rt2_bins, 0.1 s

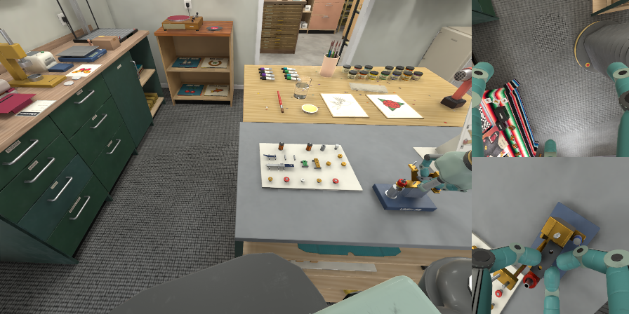R 271 -661 102, 32 -19 -93, -88 30 -37, 15, tips 0 -21 133, 13 9 130, -7 7 130. L 336 442 398, 0 0 -100, 0 -100 0, 142, tips 0 82 147, 71 -41 147, -71 -41 147. Base. Head -18 45. Camera 100 -27 566, 67 -22 -71, -31 -95 0

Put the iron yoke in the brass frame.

0 128 129 126 124 123 126 255 128 128 128 128 128 128 128 128 128 128 128 128 128 128 128 0 128 128 128 128 128 128 128 128 128 128 128 128 128 128
